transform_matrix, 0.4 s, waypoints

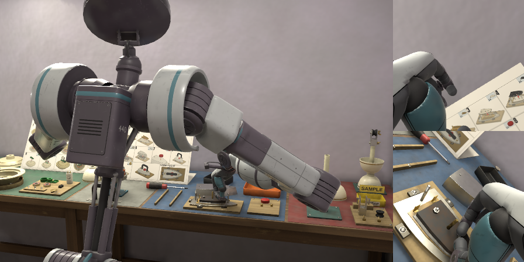R 636 -115 36, 0 -2 -100, 86 52 -1, 0, tips 24 45 133, 27 71 136, 8 54 90. L 844 300 343, 36 5 -93, -93 -10 -36, 39, tips 22 -17 145, 22 -99 147, 9 -54 92. Base. Camera -988 -625 677, 92 35 -20, 35 -93 0
right matrix: -0.517 0.856 -0.002 0.636 0.856 0.517 -0.024 -0.115 -0.020 -0.014 -1.000 0.036; gripper: 0.000; thumb: 0.024 0.045 0.133; index: 0.027 0.071 0.136; middle: 0.008 0.054 0.090
left matrix: 0.110 -0.926 0.360 0.844 -0.994 -0.100 0.046 0.300 -0.006 -0.363 -0.932 0.343; gripper: 0.039; thumb: 0.022 -0.017 0.145; index: 0.022 -0.099 0.147; middle: 0.009 -0.054 0.092
base: 0.000 0.000 0.000

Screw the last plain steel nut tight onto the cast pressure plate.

right matrix: -0.831 0.556 -0.001 0.638 0.556 0.831 -0.007 -0.114 -0.003 -0.007 -1.000 0.037; thumb: 0.024 0.049 0.131; index: 0.028 0.065 0.133
left matrix: 0.110 -0.927 0.360 0.845 -0.994 -0.100 0.045 0.301 -0.006 -0.362 -0.932 0.343; thumb: 0.022 -0.018 0.146; index: 0.022 -0.098 0.147
